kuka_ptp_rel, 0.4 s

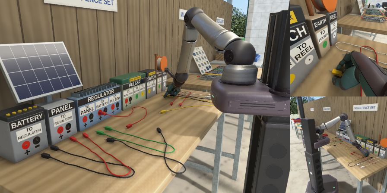R joints 56 63 -5 93 8 -25 51, 392 -536 15, 56 -14 -82, -23 -97 0, 14, tips 15 26 124, 15 68 125, 6 43 74, -10 40 66, -21 39 59. Torso joints 743. Base. Camera 254 940 425, 18 -94 -27, -98 -19 0

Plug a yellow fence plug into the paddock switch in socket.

PTP_REL {A1 0.41, A2 0.09, A3 0.11, A4 -0.52, A5 -0.37, A6 0.41, A7 0.02}
GRIP(5.9)
SET_thumb({thumb_x 0.4, thumb_y 7.6, thumb_z 0.1})
SET_index({index_x 0.3, index_y -5.2, index_z 0.2})
